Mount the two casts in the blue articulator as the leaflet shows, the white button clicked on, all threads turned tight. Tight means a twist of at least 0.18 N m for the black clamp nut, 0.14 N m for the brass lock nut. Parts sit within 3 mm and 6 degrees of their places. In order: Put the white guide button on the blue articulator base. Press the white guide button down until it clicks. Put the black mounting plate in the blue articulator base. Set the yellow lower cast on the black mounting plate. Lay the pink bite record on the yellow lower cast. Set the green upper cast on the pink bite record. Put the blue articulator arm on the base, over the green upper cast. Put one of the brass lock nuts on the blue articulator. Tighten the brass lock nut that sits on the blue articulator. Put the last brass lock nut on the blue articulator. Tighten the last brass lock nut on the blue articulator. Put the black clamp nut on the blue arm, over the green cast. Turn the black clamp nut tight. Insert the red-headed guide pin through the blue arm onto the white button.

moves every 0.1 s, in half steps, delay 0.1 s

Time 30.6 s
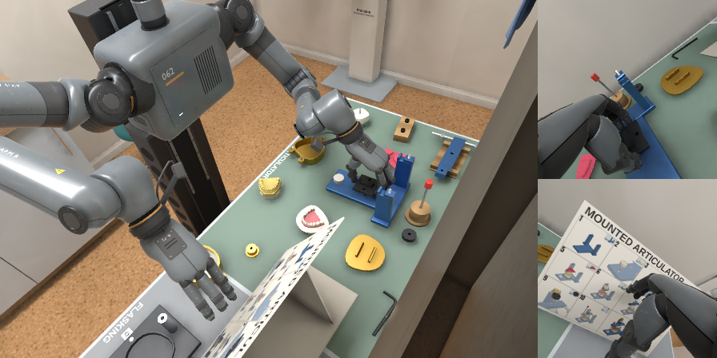C548 R451641321500600500569500428096t517487622i529606623m506607625r482607621e353564361 L538680397501600500419501558050t516488623i526421625m506422625r487459559e502665494

L500520500
L500520500
L500514500
L500506500
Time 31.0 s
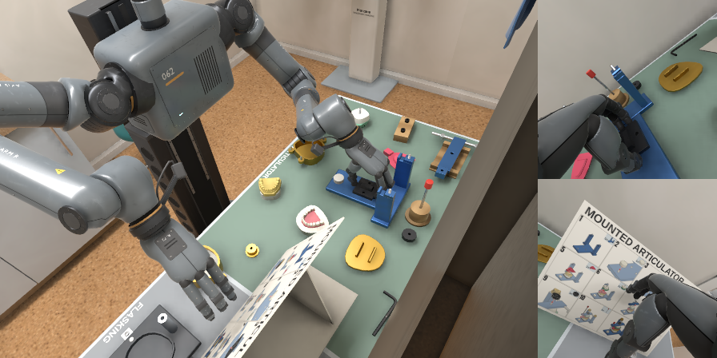C548 R451641321500600500569500428096t517487622i529606623m506607625r482607621e353564361 L538684397501600500419501558050t516488623i526421625m506422625r487459559e501665495

hold
L500504500t502494500
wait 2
L500502500t501497500i500501500m500502500
Lt499500500i500501500m500501500
Lt499501500i500499500m500499500
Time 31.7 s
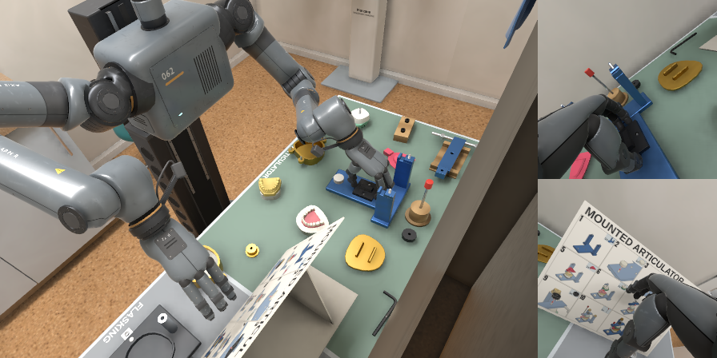C548 R451641321500600500569500428096t517487622i529606623m506607625r482607621e353564361 L538684397501600500419500558051t516489624i526421625m506421625r487459559e500665495

L500500500t500502500i500498500m500498500
Lt500502500i500497500m500497500
Lt500503500i500496500m500497500
Lt500507500i501492500m500492500r500501503
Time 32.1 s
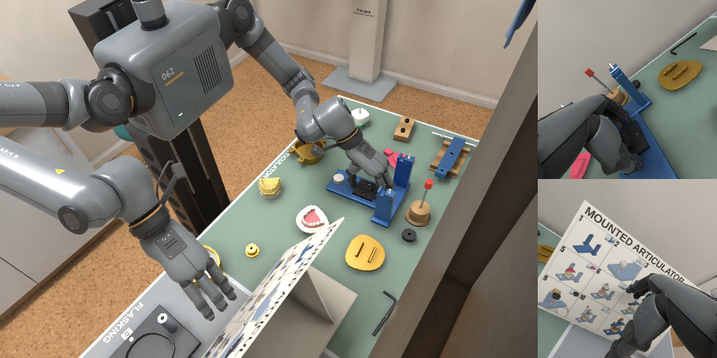C548 R451641321500600500569500428096t517487622i529606623m506607625r482607621e353564361 L538684397501600500419501558055t515491624i527419625m506419625r487459559e500665495

Lt501506500m500491500r500501505
Lt501504500m500491500r500501506
R500494500 L500494500i500497500m500493500
R498480498 L500472502t501505500i501493500m500491500r500500503
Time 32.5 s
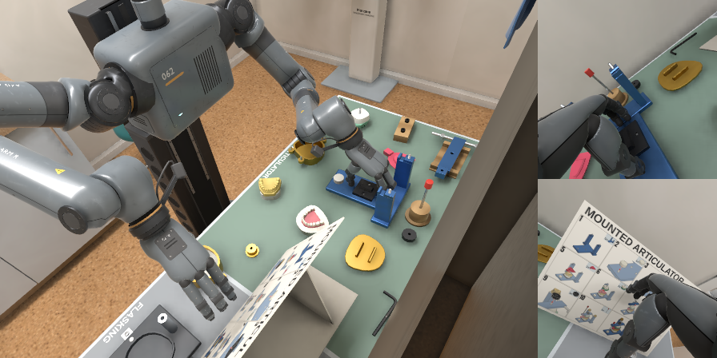C548 R451641321500600500569500428096t517487622i529606623m506607625r482607621e353564361 L538684397501600500419501558069t516496624i527412625m506410625r487460564e500665495

R495460495 L500444500m500495500
R493438491 L500414500m500498500
R492422487 L500394500m500501500
R492416485 L498394500
